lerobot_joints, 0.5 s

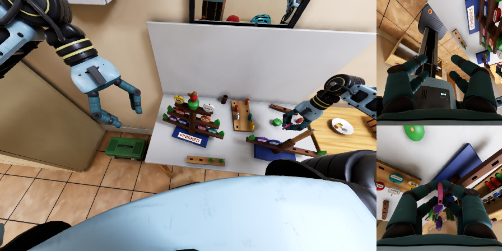R joints 97 107 -112 95 -82 81 -26, 290 -544 152, -6 20 -98, -97 -23 2, 1, tips 19 -7 130, 19 10 130, -19 10 130, -19 -8 130. L joints 92 42 -70 108 -56 105 15, 343 96 390, -37 -20 -91, 48 -88 0, 43, tips 19 29 131, 19 -30 131, -19 -30 131, -19 29 131. Torso joints 778. Base. Head -14 60. Camera 118 -18 661, 48 -12 -87, -24 -97 0
{"right_j1.pos": 96.6, "right_j2.pos": 106.7, "right_j3.pos": -111.7, "right_j4.pos": 95.4, "right_j5.pos": -82.5, "right_j6.pos": 80.7, "right_j7.pos": -25.8, "right_grip.pos": 1, "right_thumb_x.pos": 18.6, "right_thumb_y.pos": -7.1, "right_thumb_z.pos": 129.6, "right_index_x.pos": 18.6, "right_index_y.pos": 10.2, "right_index_z.pos": 130.2, "right_middle_x.pos": -18.6, "right_middle_y.pos": 9.8, "right_middle_z.pos": 130.2, "right_ring_x.pos": -18.6, "right_ring_y.pos": -7.6, "right_ring_z.pos": 130.2, "left_j1.pos": 92.0, "left_j2.pos": 41.6, "left_j3.pos": -70.1, "left_j4.pos": 108.4, "left_j5.pos": -55.7, "left_j6.pos": 104.6, "left_j7.pos": 15.2, "left_grip.pos": 38, "left_thumb_x.pos": 18.6, "left_thumb_y.pos": 29.3, "left_thumb_z.pos": 131.0, "left_index_x.pos": 18.6, "left_index_y.pos": -29.6, "left_index_z.pos": 131.2, "left_middle_x.pos": -18.6, "left_middle_y.pos": -29.7, "left_middle_z.pos": 131.0, "left_ring_x.pos": -18.6, "left_ring_y.pos": 29.1, "left_ring_z.pos": 130.7, "t1.pos": 778.4, "forward.pos": 0.0, "left.pos": 0.0, "turn_left.pos": 0.0, "pan.pos": -13.9, "tilt.pos": 60.1}

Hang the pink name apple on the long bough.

{"right_j1.pos": 93.4, "right_j2.pos": 127.9, "right_j3.pos": -108.7, "right_j4.pos": 105.8, "right_j5.pos": -86.2, "right_j6.pos": 76.4, "right_j7.pos": 0.9, "right_grip.pos": 0, "right_thumb_x.pos": 18.6, "right_thumb_y.pos": 15.0, "right_thumb_z.pos": 115.6, "right_index_x.pos": 18.6, "right_index_y.pos": -26.0, "right_index_z.pos": 103.7, "right_middle_x.pos": -18.6, "right_middle_y.pos": -25.5, "right_middle_z.pos": 104.6, "right_ring_x.pos": -18.6, "right_ring_y.pos": 26.4, "right_ring_z.pos": 105.2, "left_j1.pos": 92.1, "left_j2.pos": 41.5, "left_j3.pos": -70.1, "left_j4.pos": 108.1, "left_j5.pos": -55.7, "left_j6.pos": 104.8, "left_j7.pos": 15.1, "left_grip.pos": 38, "left_thumb_x.pos": 18.6, "left_thumb_y.pos": 29.3, "left_thumb_z.pos": 130.9, "left_index_x.pos": 18.6, "left_index_y.pos": -29.7, "left_index_z.pos": 131.1, "left_middle_x.pos": -18.6, "left_middle_y.pos": -29.2, "left_middle_z.pos": 131.4, "left_ring_x.pos": -18.6, "left_ring_y.pos": 28.8, "left_ring_z.pos": 130.7, "t1.pos": 777.2, "forward.pos": -0.1, "left.pos": 0.0, "turn_left.pos": 0.0, "pan.pos": -13.9, "tilt.pos": 60.0}
